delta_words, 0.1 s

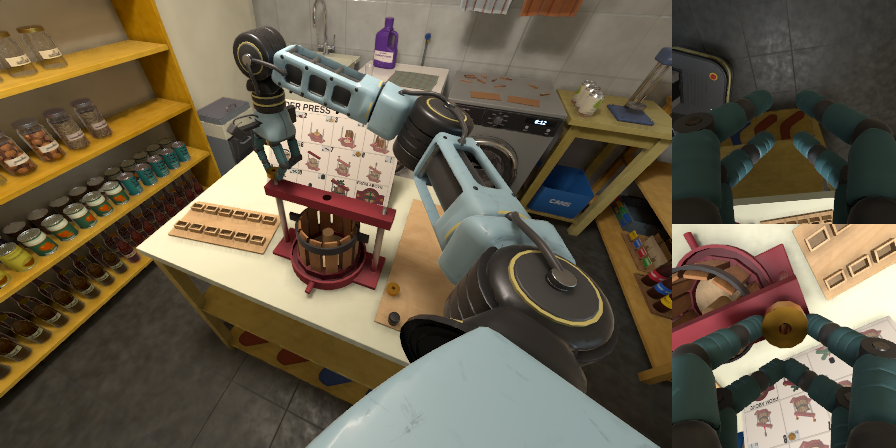R -124 334 496, -1 100 0, -71 -1 70, 24, tips 18 -19 130, 19 21 131, -19 5 126, -19 -5 126. L -630 321 -81, 0 100 0, -86 0 52, 16, tips 19 16 131, 19 -16 131, -19 -15 131, -19 16 131. Base. Head -45 46. Camera 1428, 0 72 69, 100 0 0

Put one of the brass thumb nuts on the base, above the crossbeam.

R right 1 down 6 tipleft 1 close 15t500526488i500461477m500480487r500521487 L right 0 close 1t500500500i500500500m500501500r500500500 B500500500
